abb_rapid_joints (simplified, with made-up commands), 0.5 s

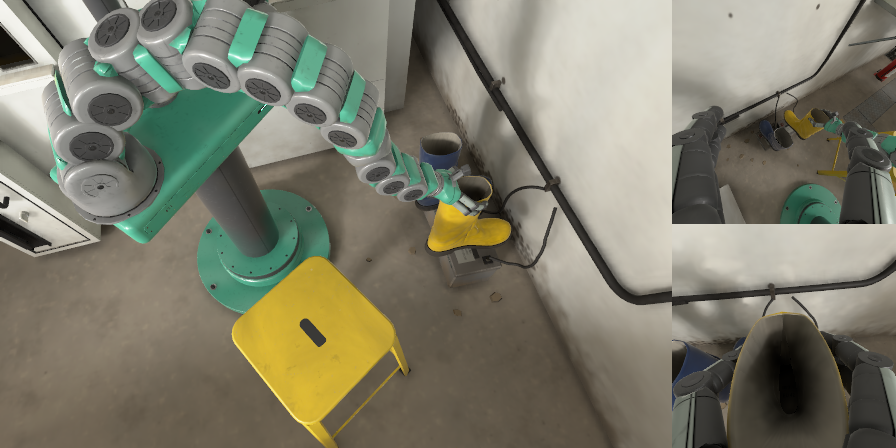R joints -63 26 23 21 -30 -12 88, 629 308 588, 53 59 -61, 74 -68 0, 68, tips 0 -42 145, 12 41 147, -12 45 146. L joints 76 -2 18 37 20 8 11, 358 514 1030, 74 6 -68, 20 -97 13, 126, tips 0 75 145, 12 -74 147, -12 -74 147. Camera 690 -298 1508, -30 33 -89, 83 56 -7
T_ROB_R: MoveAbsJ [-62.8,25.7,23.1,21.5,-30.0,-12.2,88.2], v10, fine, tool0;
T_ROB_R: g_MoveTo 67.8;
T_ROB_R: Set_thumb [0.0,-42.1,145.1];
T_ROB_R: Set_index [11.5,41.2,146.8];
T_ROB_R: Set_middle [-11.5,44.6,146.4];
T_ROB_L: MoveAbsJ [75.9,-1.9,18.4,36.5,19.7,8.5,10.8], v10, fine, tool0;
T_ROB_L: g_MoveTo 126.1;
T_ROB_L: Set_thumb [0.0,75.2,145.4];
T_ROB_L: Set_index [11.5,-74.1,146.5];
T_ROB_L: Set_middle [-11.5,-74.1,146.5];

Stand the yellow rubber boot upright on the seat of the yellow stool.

T_ROB_R: MoveAbsJ [-53.8,23.1,22.5,23.5,-39.4,-11.6,84.7], v150, fine, tool0;
T_ROB_R: g_MoveTo 53.1;
T_ROB_R: Set_thumb [0.0,-8.7,136.4];
T_ROB_R: Set_index [11.5,14.7,140.9];
T_ROB_R: Set_middle [-11.5,13.1,140.9];
